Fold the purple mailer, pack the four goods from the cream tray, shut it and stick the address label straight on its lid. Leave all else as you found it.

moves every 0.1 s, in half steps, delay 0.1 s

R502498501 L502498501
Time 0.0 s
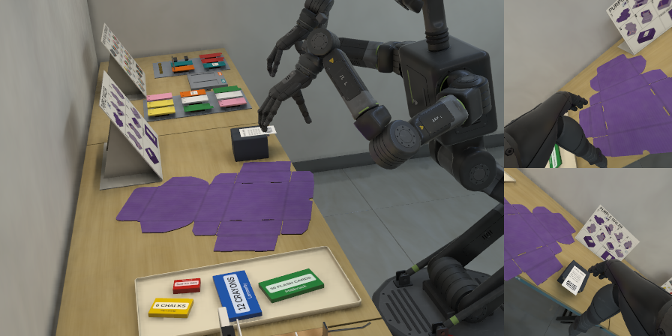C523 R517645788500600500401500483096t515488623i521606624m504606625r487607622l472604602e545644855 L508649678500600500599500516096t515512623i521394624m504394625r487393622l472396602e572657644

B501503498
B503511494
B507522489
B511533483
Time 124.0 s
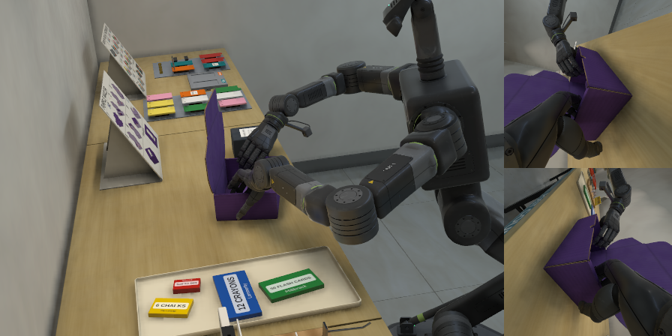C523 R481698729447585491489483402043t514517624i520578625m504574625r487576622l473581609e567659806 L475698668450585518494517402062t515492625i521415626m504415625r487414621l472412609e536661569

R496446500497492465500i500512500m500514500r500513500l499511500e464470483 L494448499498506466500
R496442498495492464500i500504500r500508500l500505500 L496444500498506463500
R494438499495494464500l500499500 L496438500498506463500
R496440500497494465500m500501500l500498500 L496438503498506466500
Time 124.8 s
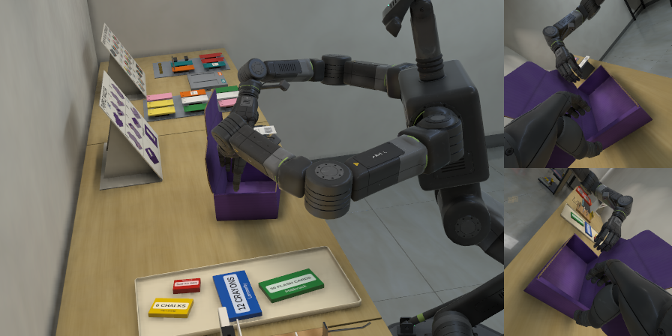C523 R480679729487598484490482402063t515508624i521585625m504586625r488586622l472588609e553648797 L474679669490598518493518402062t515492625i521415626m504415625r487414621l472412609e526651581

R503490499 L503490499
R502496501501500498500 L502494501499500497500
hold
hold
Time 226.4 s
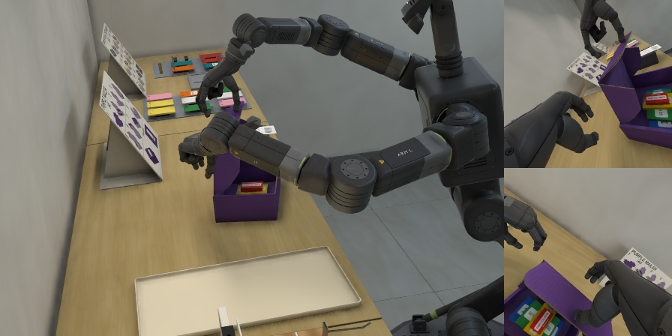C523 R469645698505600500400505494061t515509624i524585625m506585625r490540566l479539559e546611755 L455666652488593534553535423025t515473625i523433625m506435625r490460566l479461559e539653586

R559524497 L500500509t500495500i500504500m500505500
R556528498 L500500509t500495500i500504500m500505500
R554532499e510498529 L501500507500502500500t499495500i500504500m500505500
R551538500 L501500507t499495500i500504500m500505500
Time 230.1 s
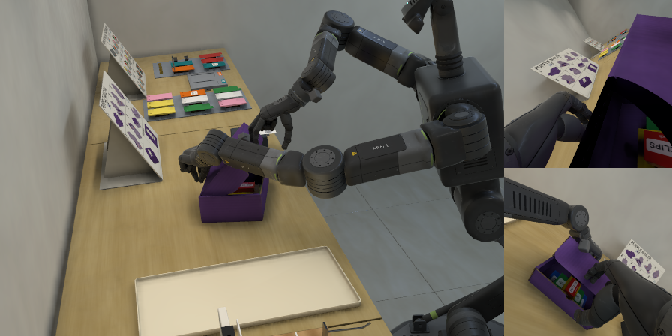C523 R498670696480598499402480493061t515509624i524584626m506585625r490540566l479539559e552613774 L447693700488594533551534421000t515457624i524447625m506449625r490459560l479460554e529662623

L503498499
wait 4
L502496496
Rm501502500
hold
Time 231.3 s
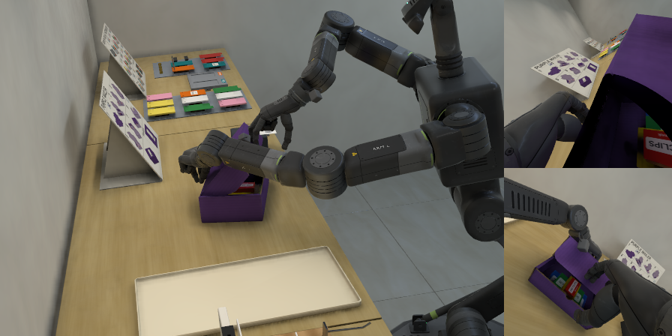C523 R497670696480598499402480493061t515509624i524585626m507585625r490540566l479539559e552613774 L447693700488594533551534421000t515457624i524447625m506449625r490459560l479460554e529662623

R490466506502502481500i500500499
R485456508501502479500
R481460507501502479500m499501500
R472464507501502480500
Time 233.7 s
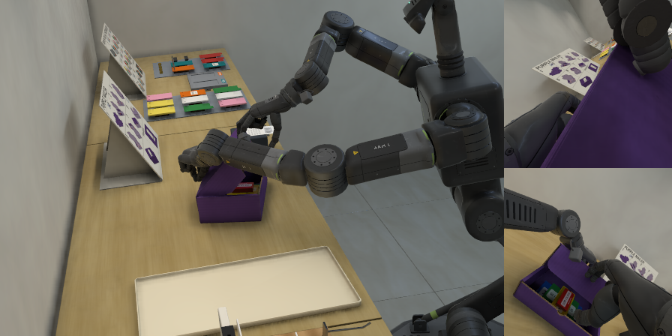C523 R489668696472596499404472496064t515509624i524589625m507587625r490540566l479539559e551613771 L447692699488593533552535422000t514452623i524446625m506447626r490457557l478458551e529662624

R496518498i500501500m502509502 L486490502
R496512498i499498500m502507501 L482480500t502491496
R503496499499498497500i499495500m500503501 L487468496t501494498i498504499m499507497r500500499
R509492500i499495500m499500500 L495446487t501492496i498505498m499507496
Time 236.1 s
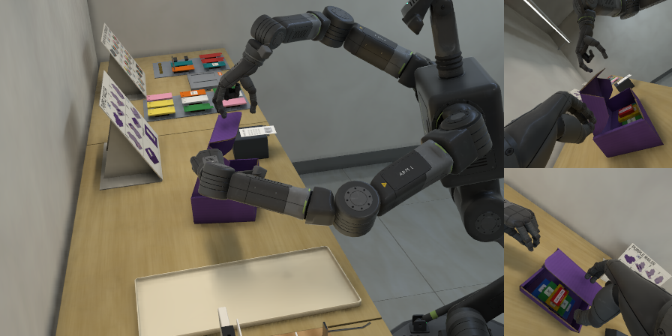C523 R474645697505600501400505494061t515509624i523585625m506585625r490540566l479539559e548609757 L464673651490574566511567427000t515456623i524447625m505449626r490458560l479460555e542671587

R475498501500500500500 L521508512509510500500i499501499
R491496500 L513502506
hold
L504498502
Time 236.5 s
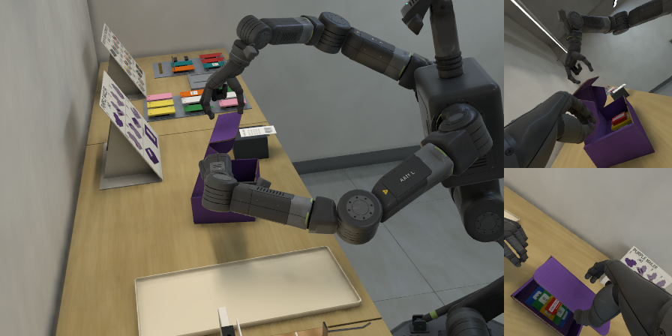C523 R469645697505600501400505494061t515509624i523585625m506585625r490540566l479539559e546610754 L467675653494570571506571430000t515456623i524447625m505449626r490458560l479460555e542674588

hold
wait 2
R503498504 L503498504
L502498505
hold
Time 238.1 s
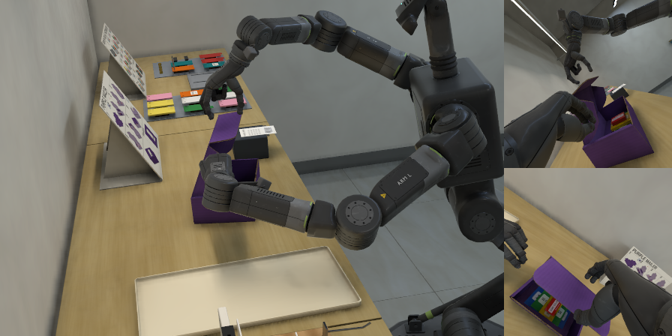C523 R469645697505600501400505495061t515509624i523585625m506585625r490540566l479539559e542609758 L467675653494571571506571430000t515455624i524447625m506448626r490458560l479460555e541676583

R533498500 L533498500 B515500500
R533498500 L533498500 B514501500
R533498500 L531498499 B513501500
R529498500e509490509 L529496500 B512500499
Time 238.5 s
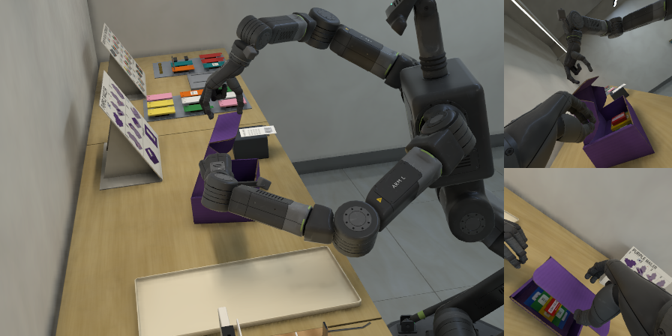C523 R469645697505600501400505494061t515509624i523585625m506585625r490540566l479539559e538607762 L467675653494571570506571430000t515456623i524447625m506449626r490458560l479460555e539678579

R522498500 L522498500 B510500500
R516498503 L516498503 B507500500
R511498501 L511496501 B504500500
hold
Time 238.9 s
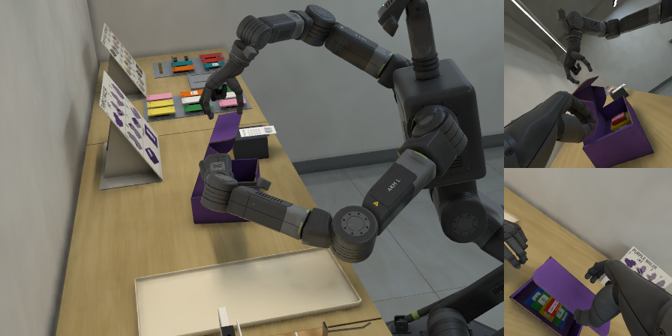C523 R469645697505600501400505495061t515509624i523585625m506585625r490540566l479539559e537606763 L467675653494571571506571430000t515456623i524447625m506449626r490458560l479460555e538678577

hold
hold
hold
hold
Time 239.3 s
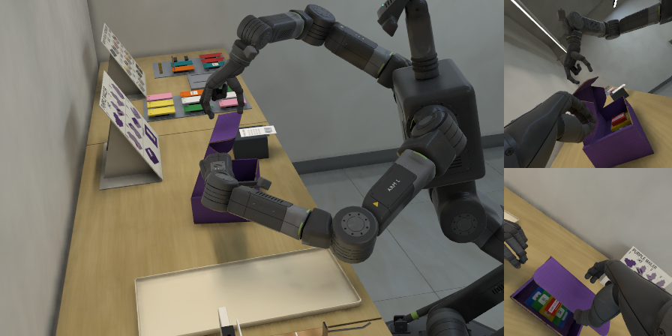C523 R469645697505600501400505495061t515509624i523585625m506585625r490540566l479539559e536606763 L467675653494571571506571430000t515456623i524447625m506449626r490458560l479460555e538678577

R494510504 L496502522500498500500
R488522506500498500500 L490504540
R488530507 L488506548500496500500
R492526507500498500500 L492502540
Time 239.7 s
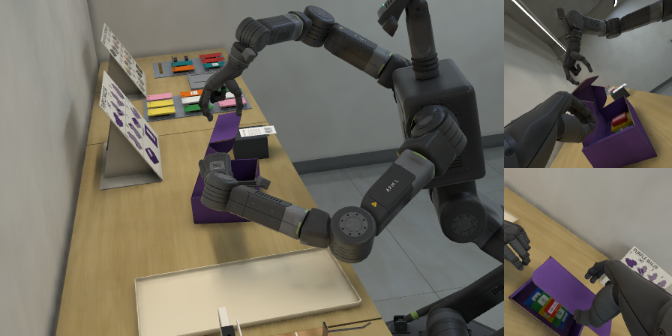C523 R467648697505600501400505494061t515509624i523585625m506585625r490540566l479539559e535608763 L466676658494570571507571430000t515456623i524447625m506449626r490458560l479460555e536679580

R498520504500498500500 L498500532
R504516502 L503498526499500502500
R511512501 L506500520
R514510502 L507500517
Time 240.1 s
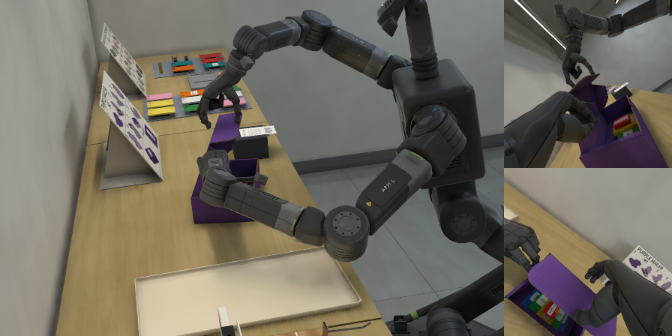C523 R467653697506600501400506493062t515508624i523585625m506585625r490540566l479539559e535610764 L465677664492571570507571430000t515456623i524447625m506449626r490458560l479460555e535680582

R513504502497498501500 L506498510
hold
hold
hold
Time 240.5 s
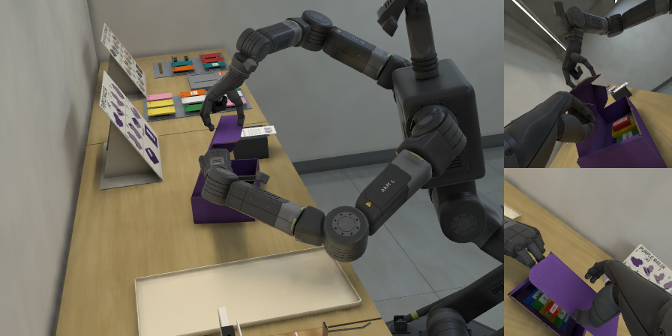C523 R468653697505600500400505492061t515509624i523585625m506585625r490540566l479539559e535610766 L466677665492571570508571430000t515456623i524447625m506449626r490458560l479460555e535681582

hold
L503498504
hold
R501498503
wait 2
R502498501
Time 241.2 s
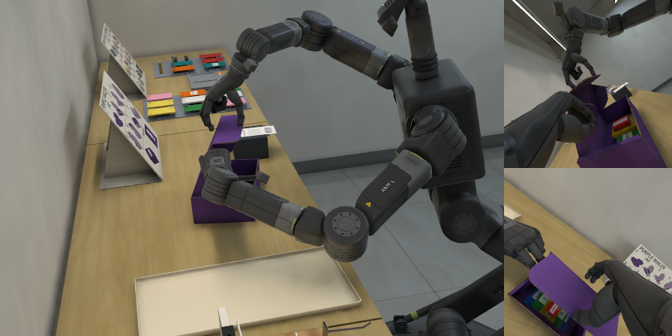C523 R468653697505600500400505492061t515509624i523585625m506585625r490540566l479539559e535610766 L466677665492571570508571430000t515456623i524447625m506449626r490458560l479460555e535681582

hold
R506502501 L504500502
R515512501 L506506501
R521520501 L509510500
R523522502 L509512500
R524520500e504498506 L508512502
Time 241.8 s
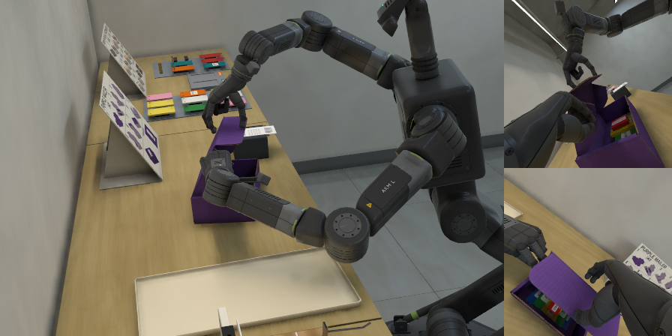C523 R471657697505600500400505492061t515509624i523585625m506585625r490540566l479539559e535611768 L467679665492571570508571430000t515456623i524447625m506449626r490458560l479460555e536682582

R524522500t499500500 L510512502
R522522500 L511512501e508502493
R521522501 L509512500t501499499
R521522501500500504500 L508512502
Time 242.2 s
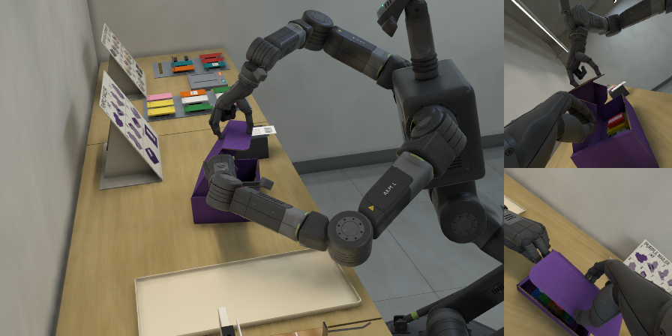C523 R475661697505600500400505492062t515509624i523585625m506585625r490540566l479539559e536611769 L468682665492571570508571430000t515456623i524447625m506449626r490458560l479460555e537683580

R521522501500500509500i500499500 L507514503
R521520501499500515500 L507512503
R521520501499500517500 L508514502
R521520501499500517500i501499501 L506510501
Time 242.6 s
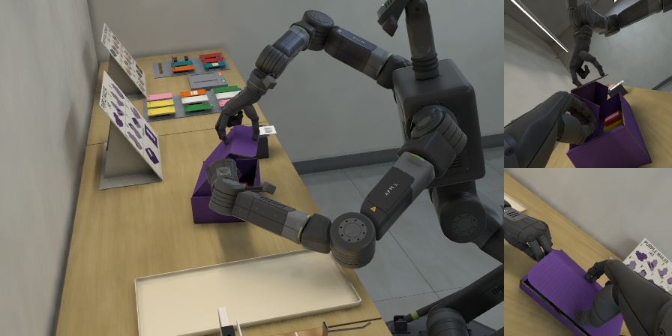C523 R479666697496600500400496492062t515509624i523585625m506585625r490540566l479539559e537611772 L469685665492571570508571430000t516456623i524447625m506449625r490458560l479460555e539684580

R521520501499500517500
R517516501498500514500i500498501
Ri500498500
L501498503
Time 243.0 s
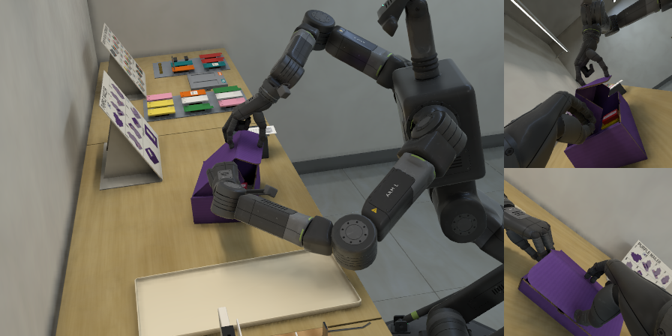C523 R481669697486599498401486492062t515509624i524585626m506585625r490540566l479539559e538612774 L470686665492571570508571430000t516456623i524447625m506450625r490458560l479460555e539685580

R502500501
Ri500498500
L504498497
R504500502 L504496473
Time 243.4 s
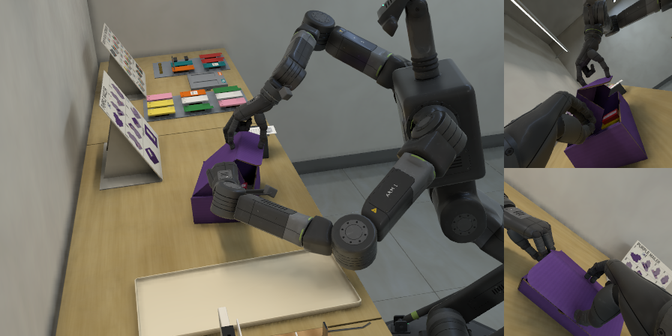C523 R481669697487599498401486492061t515508624i524585626m506585625r490540566l479539559e538612774 L470686665492571570507571430000t516456623i524447625m506449625r490458560l479460555e539685580

R504500502502500501500 L504494449
L498494444498498499500
Ri499498500 L493492459496496498500t500498500
R504500502499500502500 L481486480489488495500
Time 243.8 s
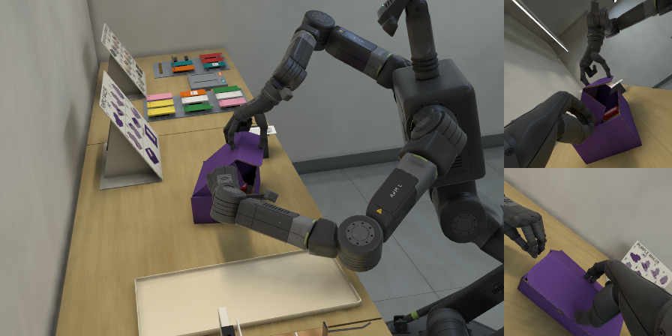C523 R481669697486599499401486492061t515509624i524585626m506585625r490540566l479539559e538612774 L469685655492571570509570429000t516456623i524447625m506449625r490458560l479460555e541683576

L472478493485482490500
R504500502 L462472500479478488500e478452494
Ri500498499 L456466499479476488500t501498499e471446500
R504500502 L449462500478476490500
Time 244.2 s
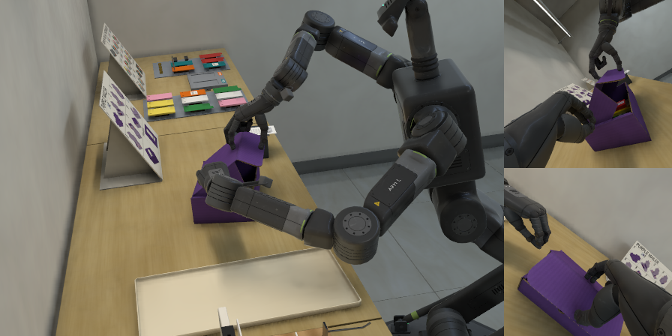C523 R481669697485599499401485492061t514509624i523585625m506585625r490540566l479539559e538612774 L461681654489580559524560423000t515456623i524447625m506449626r490458560l479460555e538675575

L446462501478476490500
R504500502499500502500t501500500 L447464504477476487500
L452468504477476487500
R504500502i500498501 L459472507478476490500
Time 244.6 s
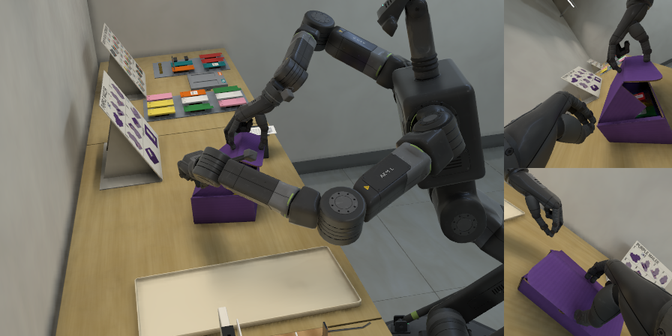C523 R482670697485599499402485492061t515508624i524585625m506585625r490540566l479539559e538612774 L451675653488589544541545421000t515456623i524447625m506449626r490458560l479460555e530665579

L465478512480476491500
L475486526486482493500
R504500502499500502500 L479494543491490496500
L481498573e470488550
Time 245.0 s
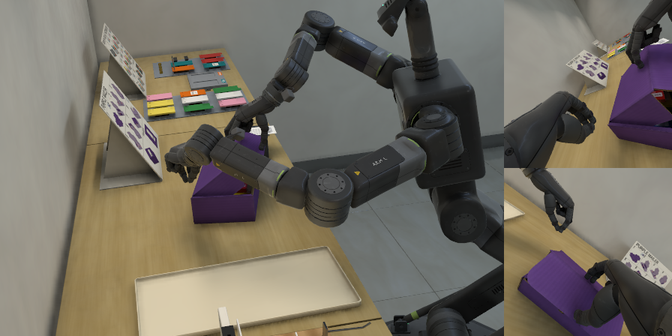C523 R482670697484599498402484492061t515508624i524584626m506585625r490540566l479539559e538612774 L444673657489594533553534422000t515456623i524447625m506449626r490458560l479460555e525659585

R504500502i500499500 L477496600e461486568
Re502494496 L478496616e459486580
R504500502501500503500 L480498617e463488587
L485504606e471492579
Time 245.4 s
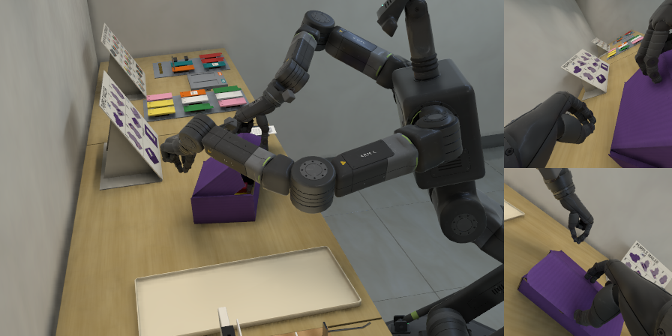C523 R482670697483599498402483492061t515508624i524584626m506585625r490540566l479539559e538611774 L440673678489594533553533422000t515456623i524447625m506449626r490458560l479460555e518656600

R504500500 L491512593
L497528581
L503538568
R504500500 L505548549
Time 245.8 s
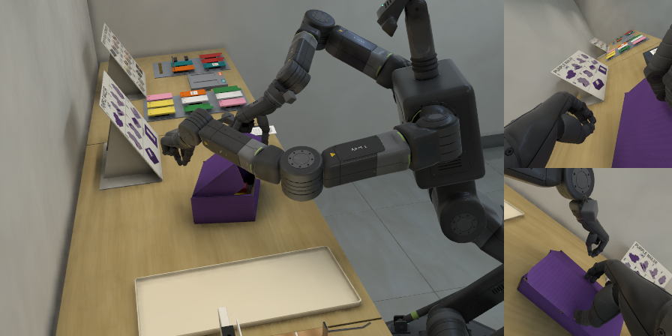C523 R482670697483598499402483492061t515508624i524585626m506585625r490540566l479539559e538611774 L438679696489594533553533422000t516456623i524447625m506449626r490458560l479460555e514657612

R504500500499500502500 L503550530
L503548517
L504546511t500497500
L506536505
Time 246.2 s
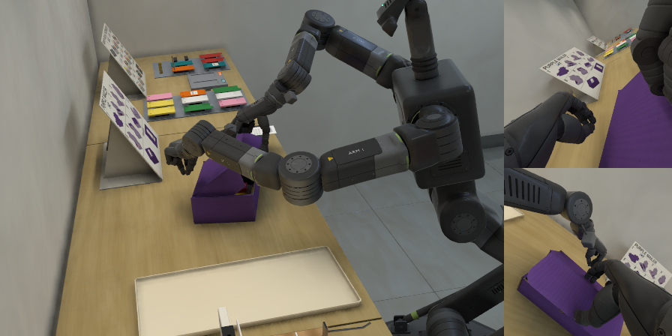C523 R482670697482598498402482492062t515508624i524585626m506585625r490540566l479539559e538611774 L438688699489594533553534422000t515456623i524447625m506449626r490458560l479460555e514662615

R503500499 L510526502
R504500500 L513514500
R504500500501500503500t499501500 L517510497
L512504497
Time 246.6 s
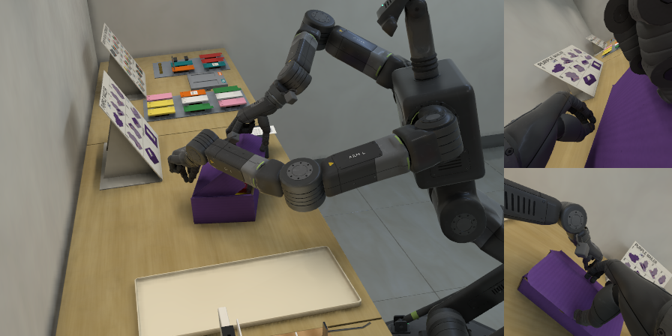C523 R482671697481598498402481492062t515508624i524585626m506585625r490540566l479539559e538612774 L440692700488594533553534422000t515455624i524447625m506449626r490458560l479460555e515665613

Le500496496
Lt501498499
hold
Ri500498499
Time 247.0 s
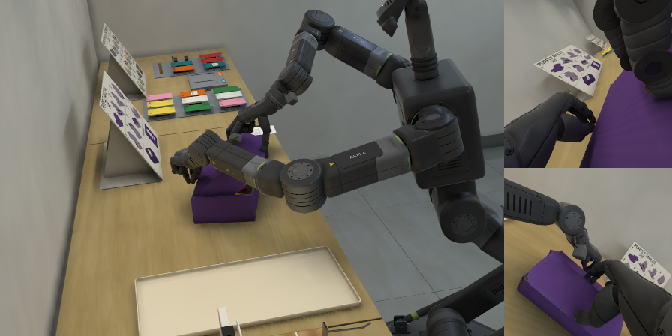C523 R482671697481598499402481492061t515509624i524584625m506585625r490540566l479539559e538612774 L441693700488594533553534422000t516456623i524447625m506449626r490458560l479460555e515664612

hold
L503496499
R503498499t500501500i500498500 L501496498
hold
Ri500498501 L501496498
hold
